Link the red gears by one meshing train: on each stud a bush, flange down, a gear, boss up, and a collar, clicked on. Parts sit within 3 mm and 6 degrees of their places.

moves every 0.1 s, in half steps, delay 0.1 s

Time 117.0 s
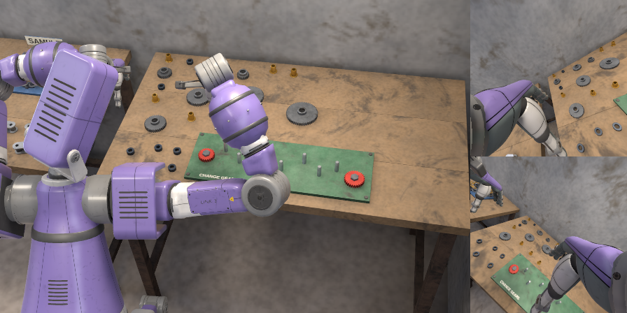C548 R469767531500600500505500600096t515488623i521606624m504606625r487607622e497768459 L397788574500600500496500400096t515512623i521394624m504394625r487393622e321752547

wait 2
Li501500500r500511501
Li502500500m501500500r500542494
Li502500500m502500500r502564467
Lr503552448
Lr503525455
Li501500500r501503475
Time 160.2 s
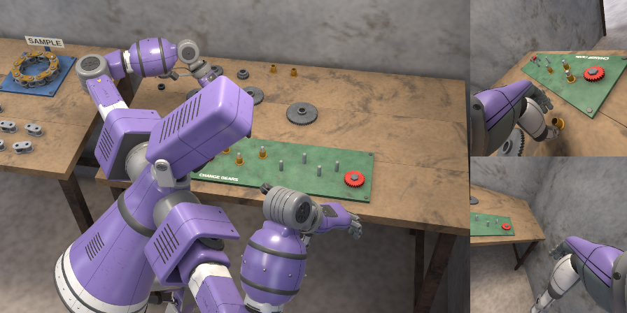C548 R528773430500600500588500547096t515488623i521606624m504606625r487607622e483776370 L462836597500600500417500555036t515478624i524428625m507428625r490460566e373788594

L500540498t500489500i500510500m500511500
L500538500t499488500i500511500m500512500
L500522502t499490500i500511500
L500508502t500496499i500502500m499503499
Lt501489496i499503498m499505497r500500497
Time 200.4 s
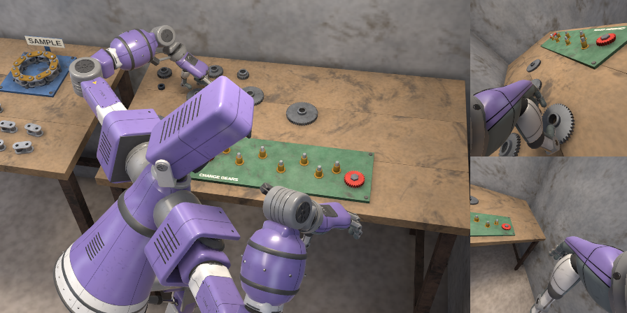C548 R528773430500600500588500547096t515488623i521606624m504606625r487607622e483776370 L444841630500600500405500532026t516481607i516425608m506456575r490460566e368788591

hold
hold
L500500500
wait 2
L500514500500496500500t500499500i500501500
L500528498500492500500t501496499i501504499m500500499r500500499
L500530498500492500500t500498500i500502500r499500500
L500522500500494500500t500498499i500502499r499500500
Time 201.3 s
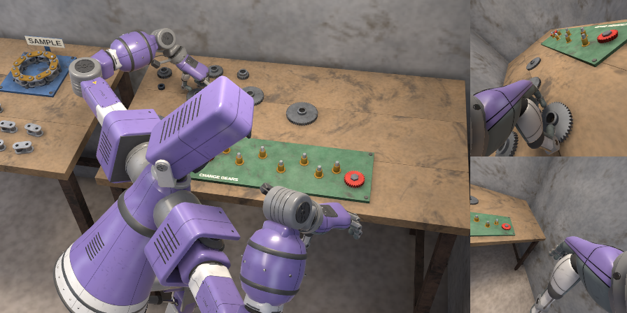C548 R528773430500600500588500547096t515488623i521606624m504606625r487607622e483776370 L444844629500600500404500529024t516480606i516426608m506456574r490460566e368788591

L502512500500496500500t500494499i500506499m500500497r500500498
Lt500501500i500501500m500500501r501500500
L500500500t501497500i501505500m500501500r501500499
Lt500502501i499497501m500500502r500500502
Lt500499501i500502501r500500501
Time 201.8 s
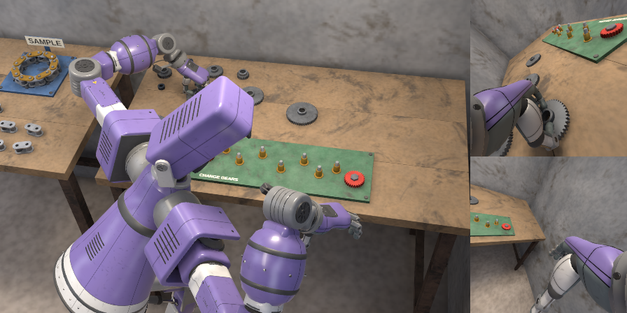C548 R528773430500600500588500547096t515488623i521606624m504606625r487607622e483776370 L444847629500600500404500526018t517477606i517431607m506457574r490460565e368788591

Lt501495501i501504501
Lt501490500i501505500
Lt501496500i501505500
Lt500497498i500505498
Lt501487493i502516491m500500497r500500498
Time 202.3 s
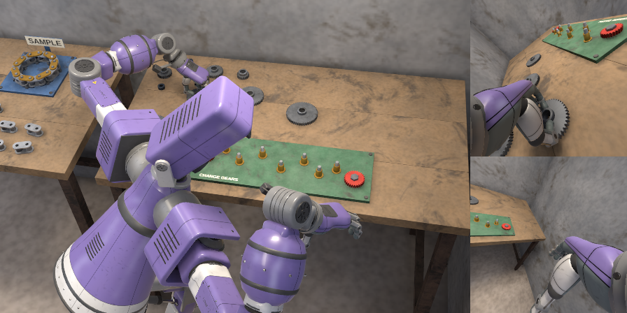C548 R528773430500600500588500547096t515488623i521606624m504606625r487607622e483776370 L444847629500600500404500526014t517473607i518433609m506456574r490460566e368788590

Lt503476487i505524484r500500497
Lt503473486i506526483m500500497
Lt503472485i506527482m500500497r500500497
L500494500m500500497r500500497
L500488500m500500497
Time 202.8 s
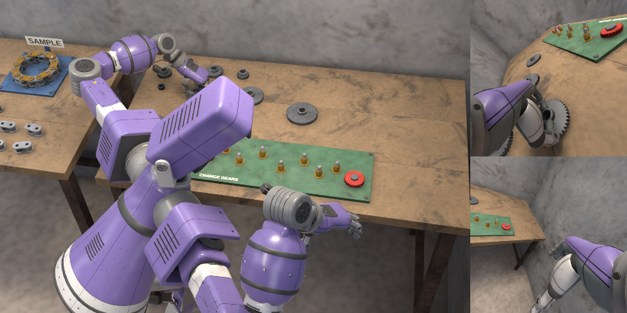C548 R528773430500600500588500547096t515488623i521606624m504606625r487607622e483776370 L444847629500600500404500526013t518473607i517433608m506456570r490460562e368788591

L500474500m500500497r500500497
L502458498
L504440489m500500497r500499497
L509434474500504500500
L520442445500508500500i506528480m500500497r500499498
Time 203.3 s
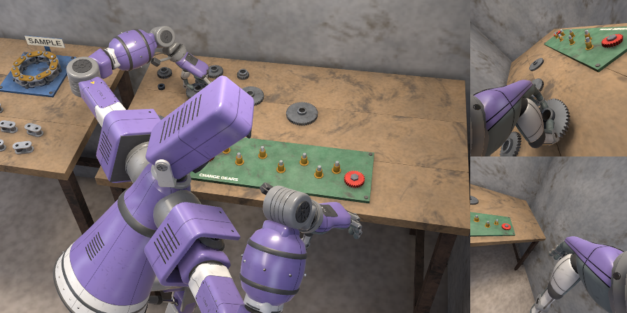C548 R528773430500600500588500547096t515488623i521606624m504606625r487607622e483776370 L444838628500600500404500526013t518472607i517433609m506456566r490459558e367787590

L531456417500512500500e488500492
L537474397498514500500
L540488392498516498500m500499499r499499499
L540496390498516498500
L540496390500516498500
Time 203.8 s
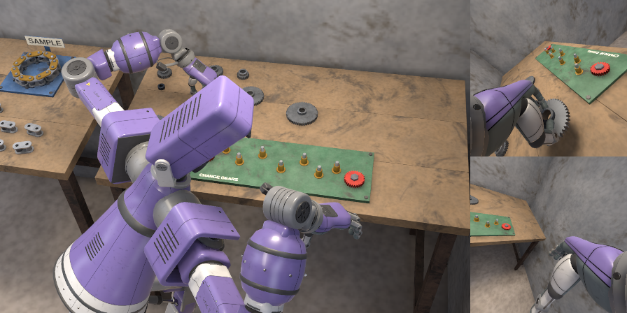C548 R528773430500600500588500547096t515488623i521606624m504606625r487607622e484776370 L453830605500600500407500538013t518472607i517433609m506455563r490458556e365786588

L538498391500514500500
L540498390498516500500
L540498392498516500500
L539498395498514500500
L535500406500512498500
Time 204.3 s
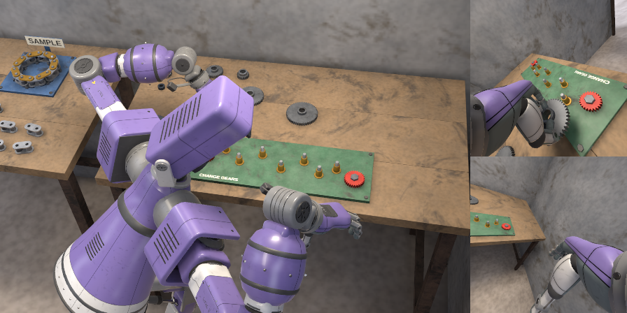C548 R528773430500600500588500547096t515488623i521606624m504606625r487607622e484776370 L464830577499600500413499550013t518472607i517433609m506455563r489458556e370788592

L527502430500510498500
L514506459
L505506485
L501504496498502500500
hold
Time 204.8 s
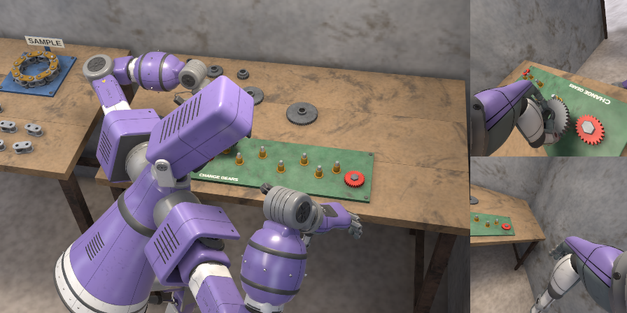C548 R528773430500600500588500547096t515488623i521606624m504606625r487607622e484776370 L468832565500600500416500555013t518472607i518433609m506455563r489458556e378791597

hold
hold
hold
L498500500499500496500
L494504501500500492500
L492506502500500488500
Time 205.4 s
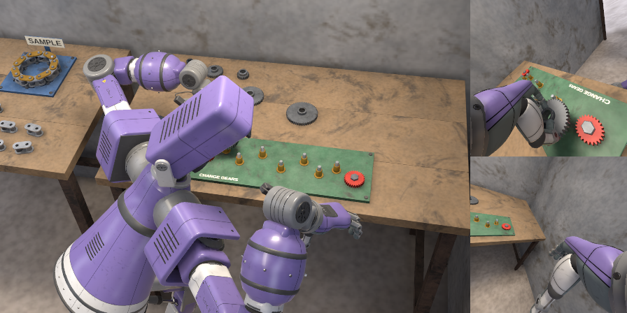C548 R528773430500600500588500547096t515488623i521606624m504606625r487607622e484776370 L469832565501600500417501555013t518472607i518433609m506455563r489458556e378791597

L492506502500500490500
L494508501500500492500
L498510498499500494500
L498510500499498494500
L498508500t501473484r500499500
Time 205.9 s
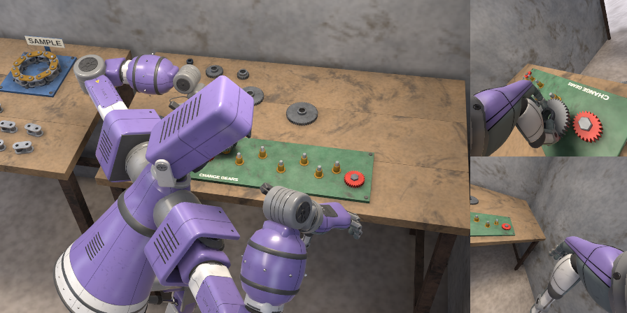C548 R528773430500600500588500547096t515488623i521606624m504606625r487607622e484776370 L467835565509600500417507555013t518472607i518433609m506455563r489458556e372788593

L496508501501500496500
L500506498
L504504499500500498500
L506500499
L508498500
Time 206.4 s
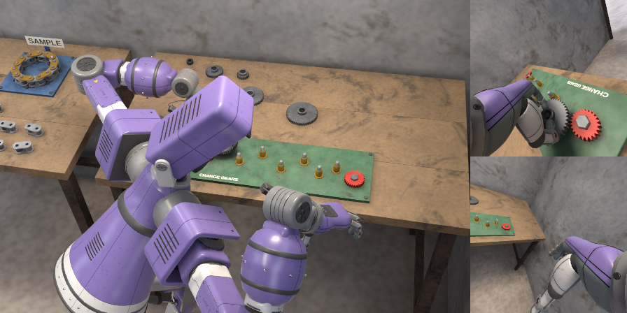C548 R528773430500600500588500547096t515488623i521606624m504606625r487607622e484776370 L467837565512599500417510555013t518472607i517433609m506455563r489457556e371788592

L504500499500500502500
L500502500502500508500
L500506500502500510500
L502508500500500508500
L500510500499500506500
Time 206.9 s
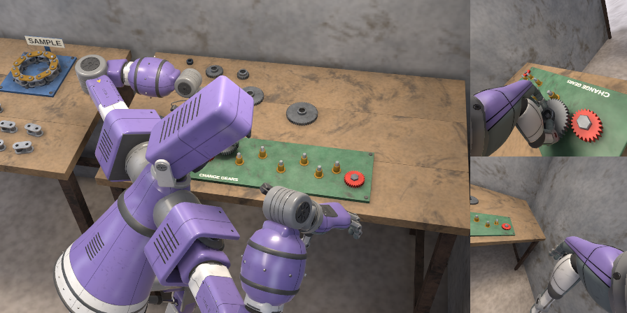C548 R528773430500600500588500547096t515488623i521606624m504606625r487607622e484776370 L468838565508600500417506555013t518472607i518433609m506455563r489457556e373789594

L500508500501500506500
L500508500501500506500
L500508500
L500510500499500504500
L500510500499500506500
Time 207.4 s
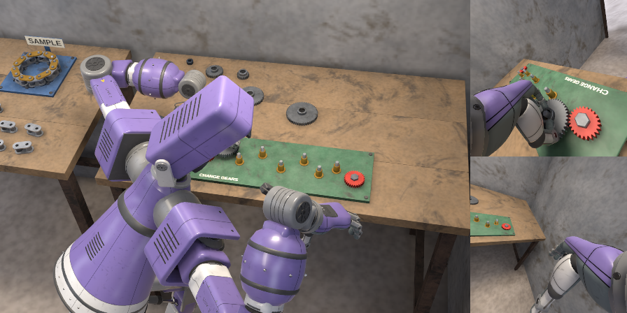C548 R528773430500600500588500547096t515488623i521606624m504606625r487607622e484776370 L468841565503600500416502555013t518472607i518433609m506455563r489457556e376790596

L500508500
hold
hold
hold
hold
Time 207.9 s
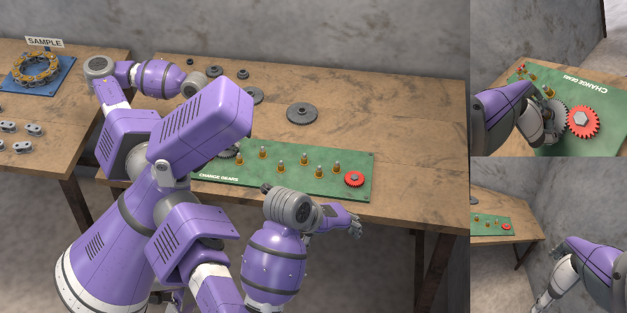C548 R528773430500600500588500547096t515488623i521606624m504606625r487607622e484776370 L468843565500600500416500555013t518472607i518433609m506455563r489457556e377791596

L500496500500502500500t500476487i505527482
L500500500t500488495i502514494
Lt500501500i499500500
Li499499500
Lt500502500i500498500
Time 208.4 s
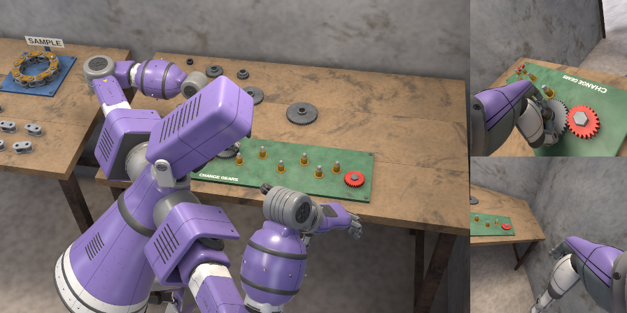C548 R528773430500600500588500547096t515488623i521606624m504606625r487607622e484776370 L468843565500600500417500556014t517473607i517433609m506455563r489457556e377792596

L500498500t500502500i500497500
L500492500t500504501i500496500
L500482500t499508501i499492499m500501505r500502504
L498468500t499506500i499495499m500501506r501503506
L498458502500498500500t499504499m500500506r501503507
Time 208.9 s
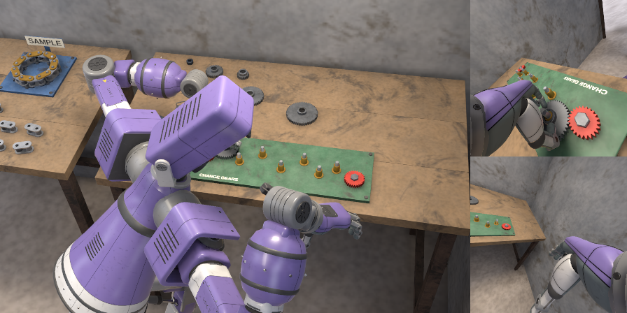C548 R528773430500600500588500547096t515488623i521606624m504606625r487607622e484776370 L468840565500600500417500556024t517480608i517426609m506456565r489458558e377791596

L491458516500494500500i500500499m500500506r500501506
L480466534500490500500t500500499m500500505r500500504e470488483
L465478562500484500500m500501504e449482469
L453488584500478500500r500500501
L447496596500474500500m500500501r500500501
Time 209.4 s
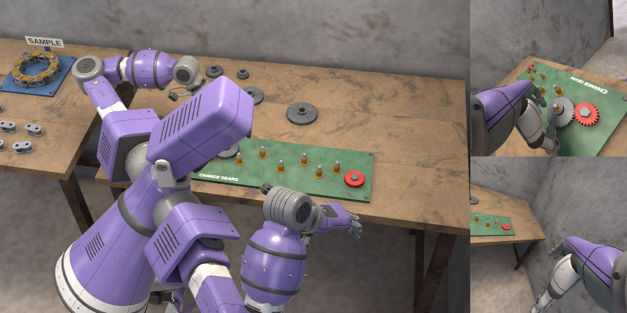C548 R528773430500600500588500547096t515488623i521606624m504606625r487607622e484776370 L463832574500600500412500548026t517482607i516425607m506456573r490460565e371789593

L446502598500474500500
L446504598500474500500
L446506598500474502500
L446504600502474502500e475496476
L446504598502474502500e480502481
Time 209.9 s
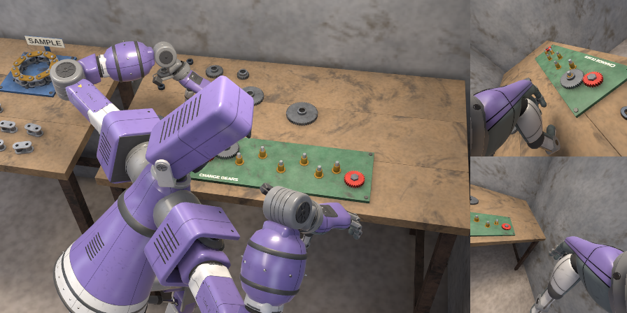C548 R528773430500600500588500547096t515488623i521606624m504606625r487607622e484776370 L449832599500600499404500526026t517482607i516425607m506456574r490460566e358783582

L446504598502474500500
L444504598500474500500
L447504596500474500500
L448504598500474502500
L447504596500474502500
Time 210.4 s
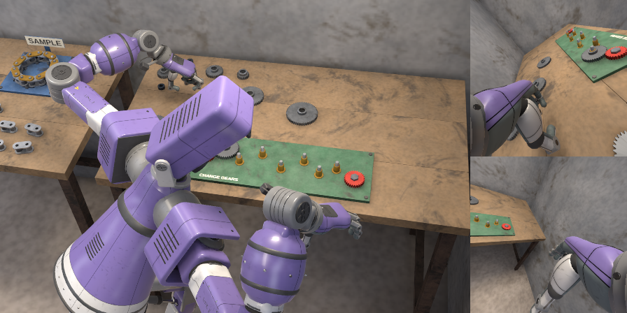C548 R528773430500600500588500547096t515488623i521606624m504606625r487607622e484776370 L434833624501600499400501503026t517482607i516425607m506456574r490460566e355783579

L447504596502474502500
L447504596502474502500
L448504598502474502500
L447510596500474500500
L449514593502474500500
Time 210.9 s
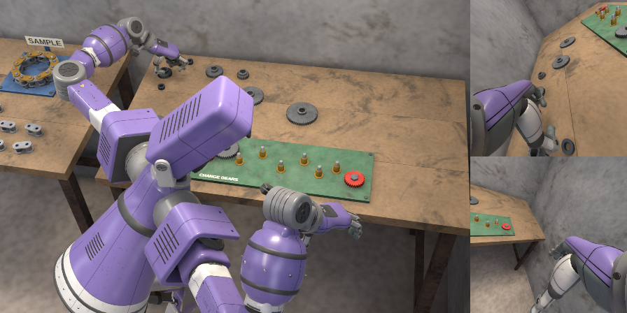C548 R528773430500600500588500547096t515488623i521606624m504606625r487607622e484776370 L420834649500600500402500480026t517482607i516425607m506456574r490460566e359784583

L459526575502480500500
L472534554502486502500
L485530529
L496518511
L500506502
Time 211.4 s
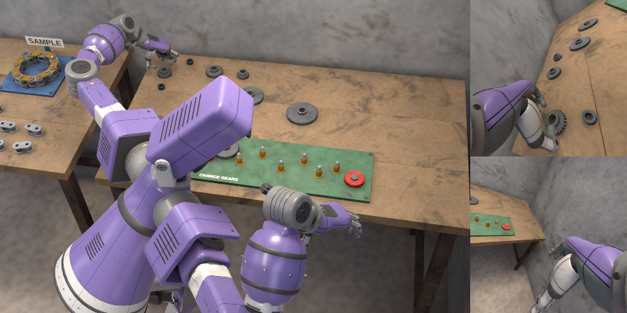C548 R528773430500600500588500547096t515488623i521606624m504606625r487607622e484776370 L412841663500600500405500468026t517482607i516425607m506456574r490460566e365788589

hold
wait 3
L500514500500506500500t500499500
L502526498500512500500t500494499i501506499m500500499r500500499
L502528500500514500500t500498500i500502500m500500501r500501500
L502520500500512500500t500496499i500504499m500501500r500500499
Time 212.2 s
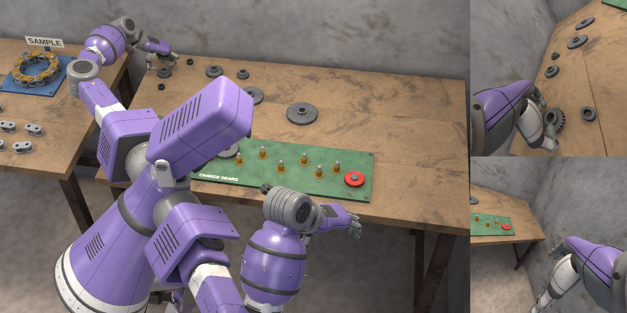C548 R528773430500600500588500547096t515488623i521606624m504606625r487607622e484776370 L412844663500600500404500472024t517480607i516426607m506456574r490460566e367789590

L500510500t501489497i502510497m500500497r500500498
Lt500502500i500501500m501500500r500499500
Lt500503501i499497502m500500501r500500501
Lt500505501i499495502m500500502
Lt500500501i500502501
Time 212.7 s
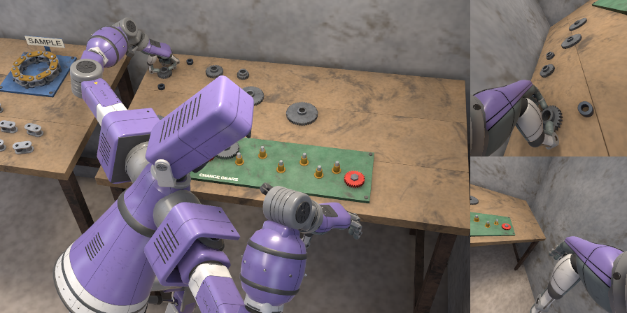C548 R528773430500600500588500547096t515488623i521606624m504606625r487607622e484776370 L412846663500600500403500477018t517477606i517430607m507457574r490460565e368790591

Lt501493500i501510500
Lt500492500i500504500
Lt500492498i501506497m500500499r500500499
Lt501483493i503514491m500500497r500500497
Lt503475487i505524484
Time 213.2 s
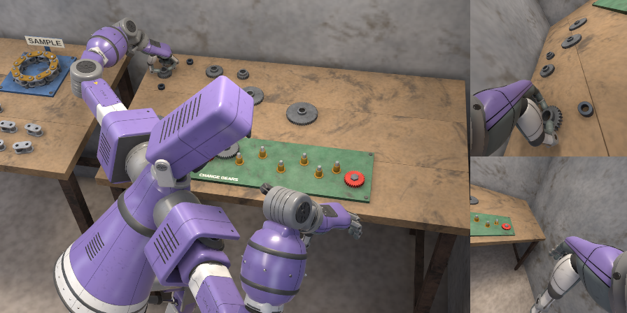C548 R528773430500600500588500547096t515488623i521606624m504606625r487607622e484776370 L412846663500600500403500477013t517473607i517433608m506457574r490460565e368790591

Li505524485m500500497r500500497
L500496500t502479489i504522487m500500497r500500497
L500490500t501483492i502519491m500500497
L500474500t500488494i501515493m500500497r500500497
L500460498500502500500i502514493m500500497r500499497
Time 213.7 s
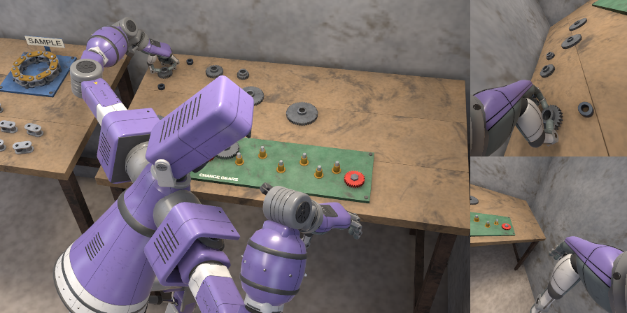C548 R528773430500600500588500547096t515488623i521606624m504606625r487607622e484776370 L412846663500600500403500477013t518472607i518432608m506456569r490460561e368790591

L504446491500504500500m500500497
L512440479500508500500t501485493i503516491m500500497r500499497
L528444454500520500500t501482491i504519489m500500497r500499498
L543456429500530500500t502479490i505521488m500499498e476494480
L552474411500536500500t502476488i505523486m500499498r500499499
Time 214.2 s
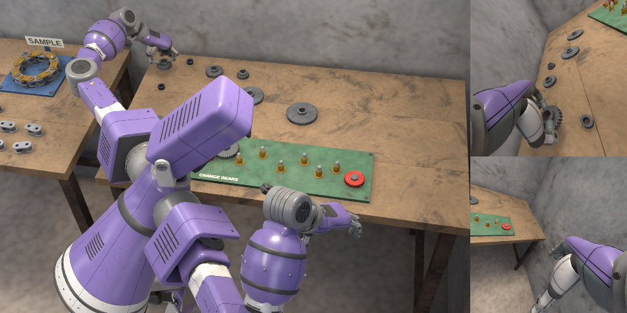C548 R528773430500600500588500547096t515488623i521606624m504606625r487607622e484776370 L415833659500600500401500483013t518473607i517433608m506456564r490458557e366787589

L554490408498538498500t503474485i506525483m500499499r500499499
L553498406498538498500t502473484i506526482
L556500408498538498500
L555498406498538500500t501473485
L556498408498538500500
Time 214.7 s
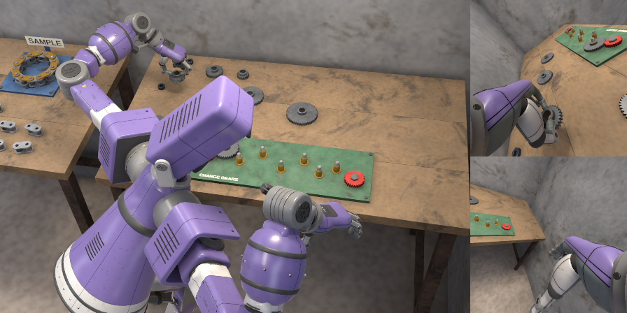C548 R528773430500600500588500547096t515488623i521606624m504606625r487607622e483776370 L428830636500600501401500516013t519472607i517433608m506455563r490457555e361786585

L555500406500538500500
L555500406500538498500
L554500408498538498500
L554498408498538498500e522518520
L555498406498540500500e529520525
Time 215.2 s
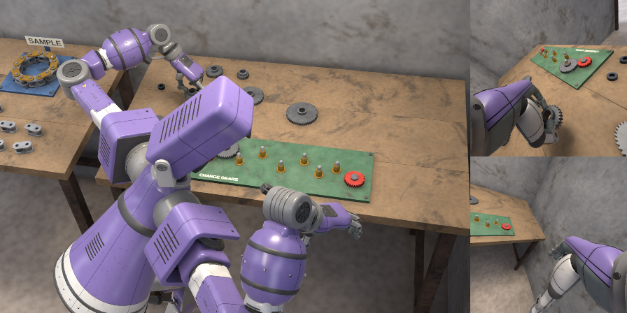C548 R528773430500600500588500547096t515488623i521606624m504606625r487607622e483776370 L443830612500600501412500548013t519472607i517433608m506455563r490457555e362786586

L555498406498540500500
L555500406498538500500
L556498408500538498500
L554498410500538498500
L555498406498538500500
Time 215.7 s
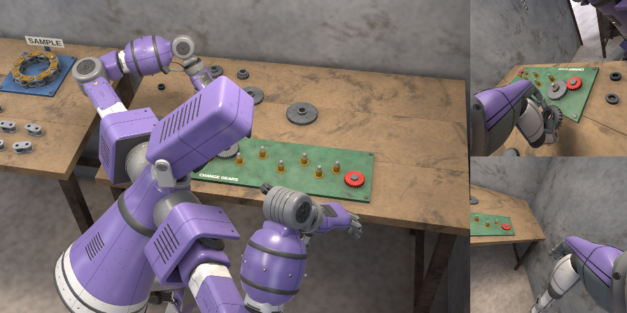C548 R528773430500600500588500547096t515488623i521606624m504606625r487607622e483776370 L457830589500600500433500575013t519472607i517433608m506455563r490457555e372790594

L553500406498538500500
L554500408500538500500
L554500408500538500500
L552500411498536498500e606520520
L544502422498530498500
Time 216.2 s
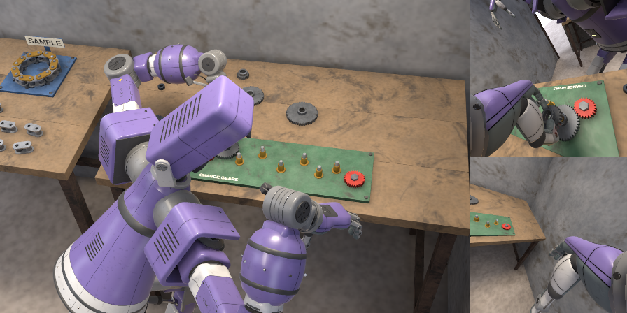C548 R528773430500600500588500547096t515488623i521606624m504606625r487607622e483776370 L471830565499600501463499593013t519472607i517433608m506455563r490457555e395797603

L535504440500524500500
L520508466500514500500
L510508486
hold
L500500500
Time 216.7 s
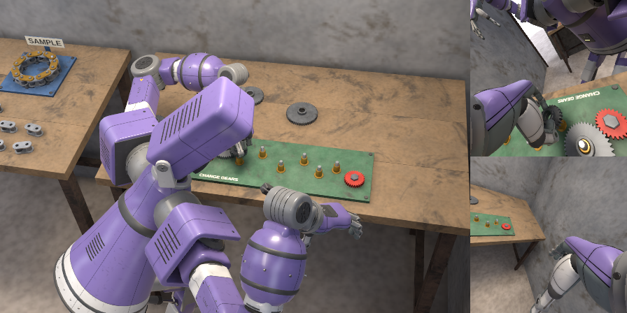C548 R528773430500600500588500547096t515488623i521606624m504606625r487607622e483775370 L479831552500600500480500598013t519472607i517433608m506455563r490457555e412800604

hold
L500500500
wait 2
L498502502498502498500
L497506505495502493500
L495508505492500491500
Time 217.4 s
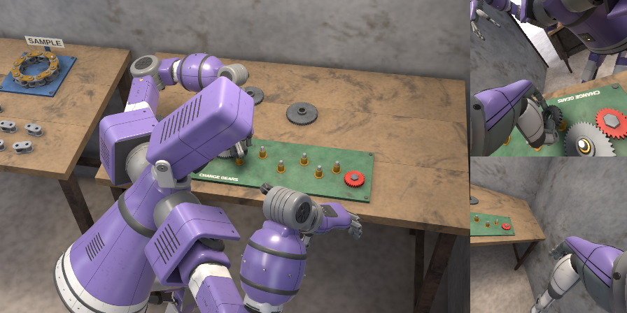C548 R528773430500600500588500547096t515488623i521606624m504606625r487607622e483776370 L479832552501600499481501598013t519472607i517433608m506455563r490457555e412800604

L495510505493498493500
L496510503495500495500
L498512502495500495500
L498510502495500495500
L498512502495500497500t500473484i506527482
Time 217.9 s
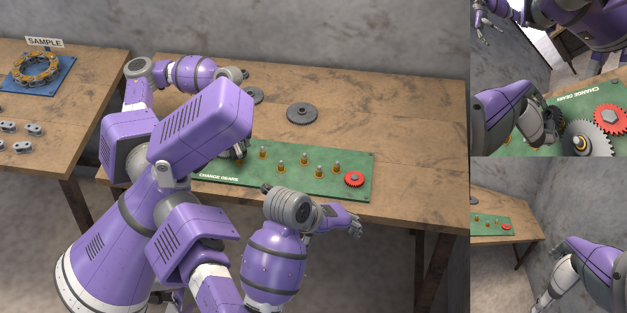C548 R528773430500600500588500547096t515488623i521606624m504606625r487607622e483776370 L478835553507600493480508598013t519472607i517433608m506455563r490457555e406801604

L498510502497500496500
L500508500
L502504498
L505502493
L505500493
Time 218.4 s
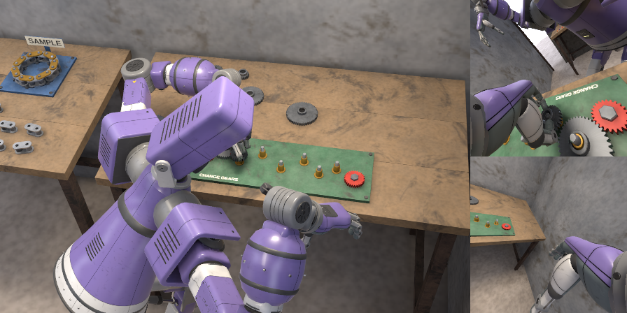C548 R528773430500600500588500547096t515488623i521606624m504606625r487607622e483776370 L478837553509599492480510598013t517472607i517432608m506455563r490457555e404802604

L503502495500500502500
L500504500505500505500
L500506500507500507500
L500508500507500505500
L500510500505500505500
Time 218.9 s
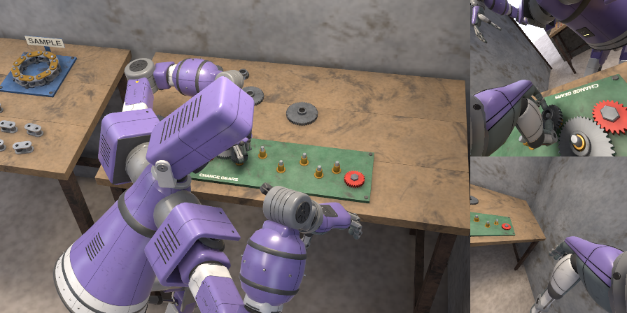C548 R528773430500600500588500547096t515488623i521606624m504606625r487607622e483776370 L479838552506600495480506598013t516472607i517432608m506455563r490457555e406802604

L500512498505500505500
L502512498
L500512498503500504500
L500512500503500504500
L500510500505500503500
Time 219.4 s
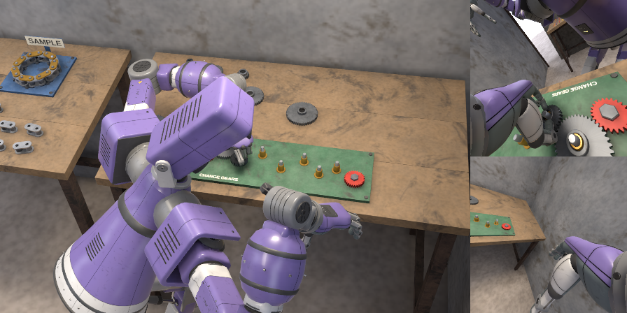C548 R528773430500600500588500547096t515488623i521606624m504606625r487607622e483776370 L479841552502600499480502598013t516472607i517432608m506455563r490457555e409803604

L500506500
hold
L498502500
hold
L500502500t502476487i505525484
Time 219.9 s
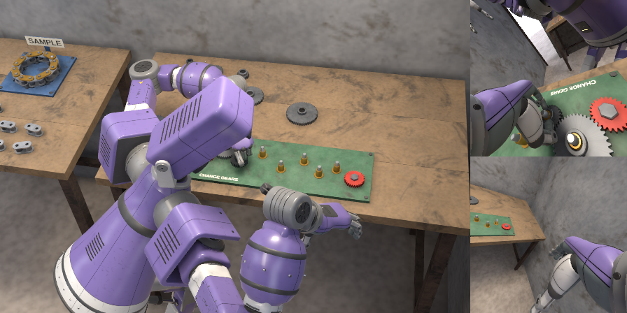C548 R528773430500600500588500547096t515488623i521606624m504606625r487607622e483776370 L478842552501600500480500598013t516472607i517432608m506455563r490457555e409803604

Lt501488495i503513494
L500502500500502500500t500501500i499500500
Li499499500
L500502500t500502500i499498500
Lt500502500i500497500
Lt499504501i499496500
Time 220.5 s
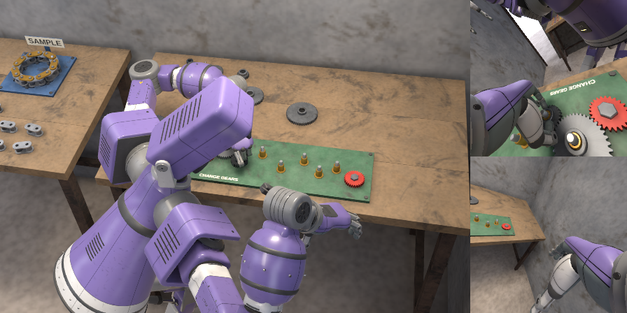C548 R528773430500600500588500547096t515488623i521606624m504606625r487607622e483776370 L478843552501600500481500598015t516473607i517431609m506455563r490457555e409803604

L500494500t499508500i499493499m500501505r500502505
L500486500500498500500t500507500i500495499m500502507r500501505
L500472500i500497499m500501509r500500507
L500462500m500500506r500501506
L510460508500496502500m500499504e507482503
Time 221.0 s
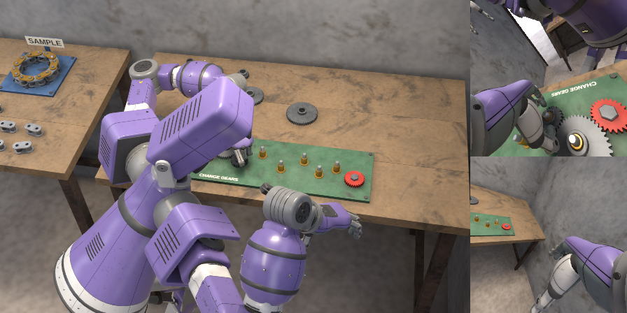C548 R528773430500600500588500547096t515488623i521606624m504606625r487607622e483776370 L478840552501600500480500598026t516482607i517424608m506457570r490458561e410803604

L522464520500492502500r500501503
L542472541498482502500
L560486558498474500500i500501500m500500501r500500501
L571496570500470500500
L573504573502468500500
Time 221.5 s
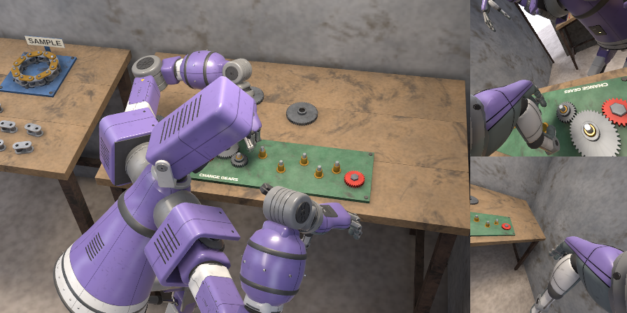C548 R528773430500600500588500547096t515488623i521606624m504606625r487607622e483776370 L486832560500600499469500595027t516482607i516424608m506456574r490459566e414800604

L575506573502466500500
L575506573500466500500e532500496
L575506573500468498500e538494495
L575506573502468498500
L575506573502468500500
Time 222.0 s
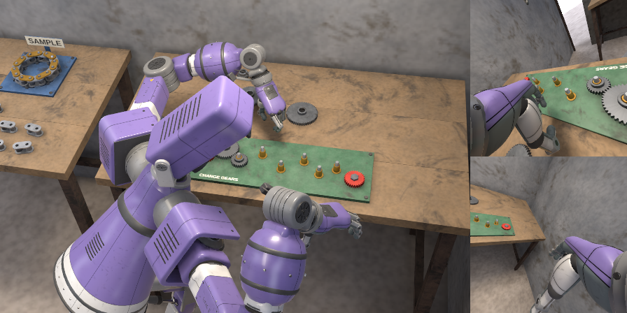C548 R528772430500600500588500547096t515488623i521606624m504606625r487607622e484776370 L505833578499600499443501582026t516482607i516425608m506456574r490460566e423800604

L576506575502466500500
L576510575502466500500
L575516573502468498500
L563524561504474497500
L548534546504480499500
